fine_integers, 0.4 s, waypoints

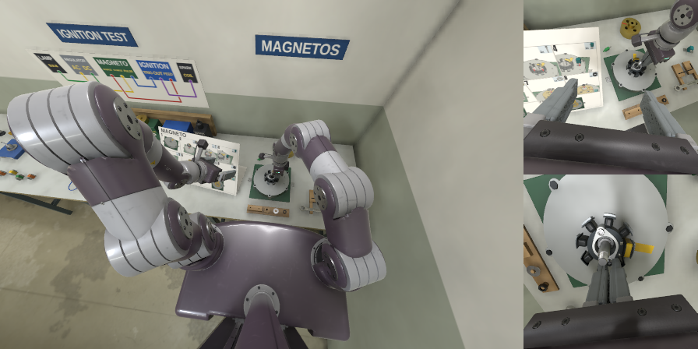R 469 -23 887, -1 0 -100, 100 -2 -1, 7. L 348 202 1114, 61 -31 -73, -46 -89 0, 94. Base. Camera 7 9 1687, 49 6 -87, 11 -99 0
46902,-2287,88721,-22426,-21974,109,673,34817,20154,111448,26933,-6541,10594,9400,0,0,0

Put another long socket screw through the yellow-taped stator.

46377,-2198,88536,-27885,-14430,166,25,34831,20139,111453,26943,-6544,10578,9400,-6,1,-1
